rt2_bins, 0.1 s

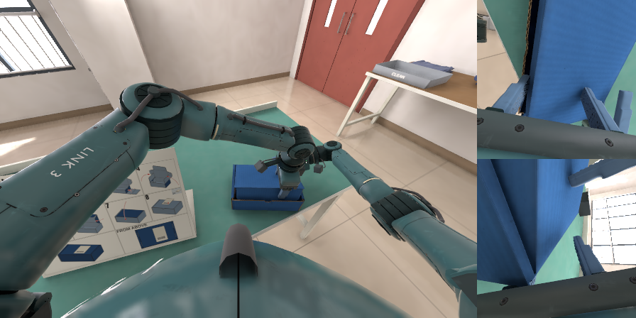R 555 -155 75, -1 94 -33, -1 33 94, 50. L 434 -141 110, 15 -1 -99, 99 -2 16, 77. Base. Head 0 46. Camera 109 0 563, 70 0 -72, 0 -100 0

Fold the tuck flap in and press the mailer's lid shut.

0 128 128 128 128 128 128 138 127 128 126 128 147 128 82 128 128 128 128 128
